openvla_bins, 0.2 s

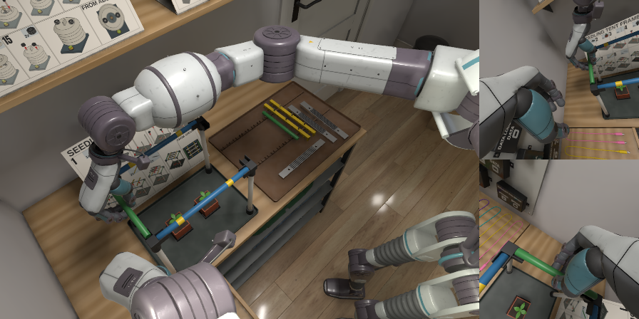R -283 117 758, 18 43 89, -71 68 -18, 9, tips 22 44 153, 33 73 154, 9 73 154. L -153 229 532, 1 57 82, 92 32 -23, 36, tips 21 -30 154, 34 -86 155, 9 -86 154. Base. Camera 1003, -1 -57 -82

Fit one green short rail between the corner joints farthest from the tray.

128 130 131 128 128 128 0 128 128 128 128 128 128 128 128 128 128 128 128 128 128 128 77 128 128 128 128 128 128 128 128 128 128 128 128
